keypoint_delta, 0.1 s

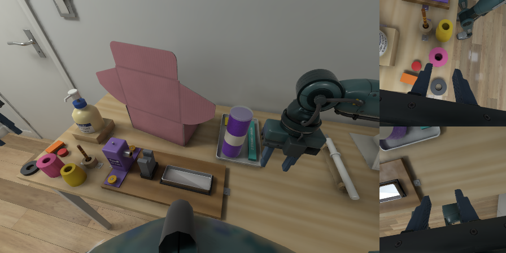R 222 364 235, -3 100 -9, 97 1 -25, 43. L -533 353 321, 46 87 -16, -32 -1 -95, 37. Base. Head -3 44. Camera 535, 0 70 72, 100 0 0

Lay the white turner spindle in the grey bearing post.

R555511532502500503502499503 L500500500 B500500500
